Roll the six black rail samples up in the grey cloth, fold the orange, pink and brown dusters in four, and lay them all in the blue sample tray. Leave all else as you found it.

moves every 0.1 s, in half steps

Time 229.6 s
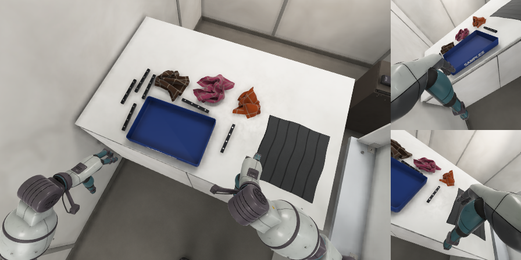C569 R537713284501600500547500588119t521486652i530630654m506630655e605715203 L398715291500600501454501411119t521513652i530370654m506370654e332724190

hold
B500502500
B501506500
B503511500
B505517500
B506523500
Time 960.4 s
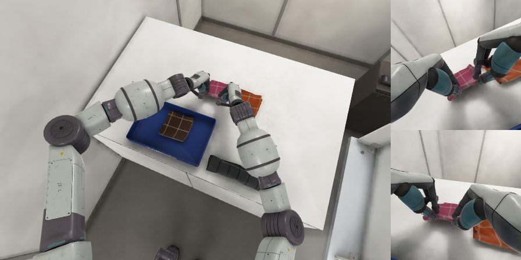C569 R524745389457585530543490590000t517544654i526562654m509556578e566716238 L505744399525597500457511411000t522453655i525435655m509444579e384673315

R502488502502500498500t505512497i502490497 L502488502t501484495i502512496
R503478505 L501480504502500498500
R503476505502500498500t505511497i501491497 L501476504i502511496
R503472505t504511497i500492497 L503472507502500498500
R501474504502500498500 L503472505502500498500t500484495e500484502
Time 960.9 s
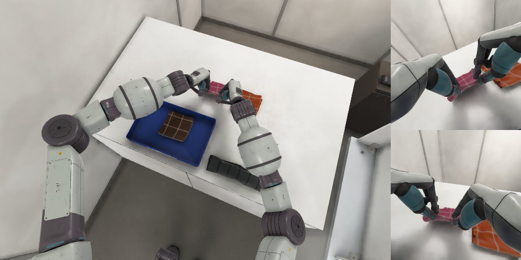C569 R525739390458585532543488589000t517544654i525562654m509556578e566715239 L506738400526597501457512411000t522454655i525436655m509444579e384672315

R503472505i501492497 L503472505504500499500
R505472505502500498500 L503472507
R505470505504500499500 L503472507502500498500
R503474507 L503474507502500498500
R503480505 L501478504
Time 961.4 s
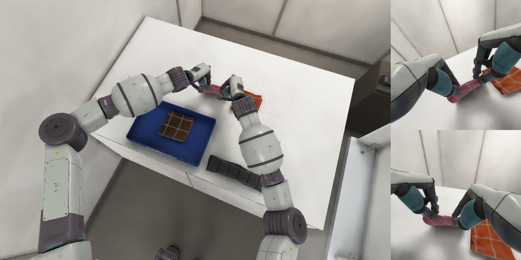C569 R526732392459585534543485589000t517545653i525562654m509556578e567712240 L506731401527596503457515411000t522455655i525437655m509444579e383669315

R501484504m500499501 L502484502
R502492500t505510498 L502490502
hold
hold
hold
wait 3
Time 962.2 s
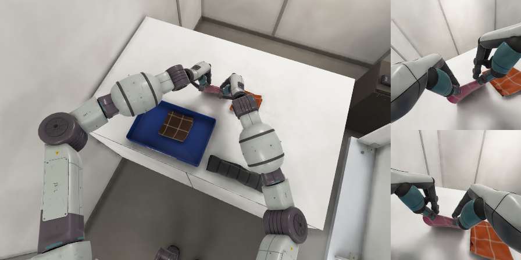C569 R526730392459585534543485589000t517545654i525563655m509555579e567711241 L507730402527596503457515411000t522455655i525437655m509444579e383668316

R500494500502500498500e506492499 L498496500502500500500
R498486502 L498488500502500498500
R498476502502500498500 L496478501502500498500
R496470501502500498500 L494474501502500498500
R494466501504500499500 L493470503504500499500
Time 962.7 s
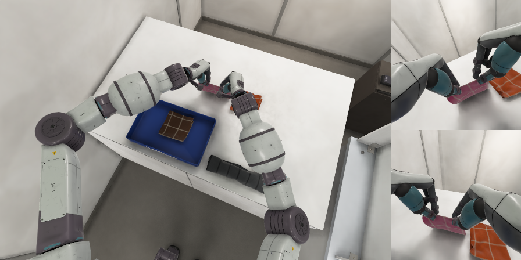C569 R525726393460585535543483589000t517545654i525563655m509555579e568709241 L506726402528596505457517411000t522455655i525437655m509444579e382667315

R491468502504500499500 L491472502504500499500
R487472502504498499500 L487474502504500499500
R481474503 L481476503e481486494
R471476503502500498500 L469478504502500498500e475486493
R458478505502500498500 L458480506502498498500e462490487
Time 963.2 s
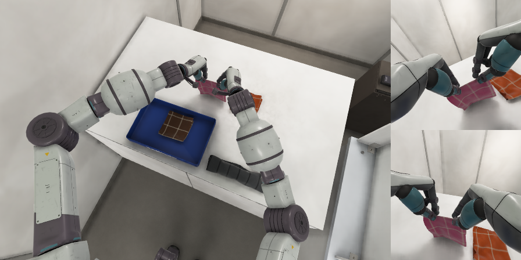C569 R520718394461584538542479588000t517545654i525563655m509555579e567707243 L501719403529595509458521412000t522455655i525437655m509444579e377664314

R450486507502498498500 L448488507502498498500t501481494i502511496e460496486
R446490508502498498500 L444492506502498498500t500479494i502513496e456498484
R444492506502498498500 L444496506t500478493i502514495e458498484
R444494504 L444498506502500498500t500479494i502513495e460500484
R446496506502498498500 L444498506t500485496i502511497e459498482
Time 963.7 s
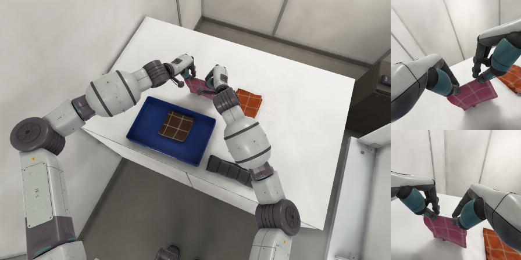C569 R506716395461584539541478589000t517545654i525563655m509555579e560707247 L487717405530595511459523412000t522453655i525434655m509444579e367664310

R446494506 L444496504502498498500t500483495i502512496
R444498504 L442500504t501482495i503515495
R443498502502500500500t505511497i502489496 L442500504t501481494i503517494
R445502500t505509498i502491497e475504512 L443502502t501479493i503518493
R445504500502498498500e476504510 L443502500502498498500t500481494i502516494
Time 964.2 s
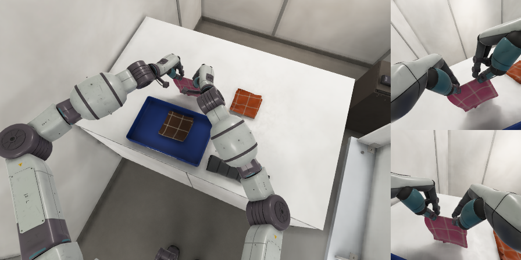C569 R492716396461583540540476588000t518545654i526563655m509555579e553707250 L473717405530595512460524412000t522452655i526434656m509444579e356664305

R445502498502498498500i501491497e474504509 L445504498t500486496i501512496
R443502498e474502507 L445502498
R444504496502500500500e482492511 L444504496502500500500t500485495i501514495
R446506496502500498500t504510497e492480513 L444506496t500486496i501512496
R444504496502498498500e495472515 L443506498502500498500i502512496
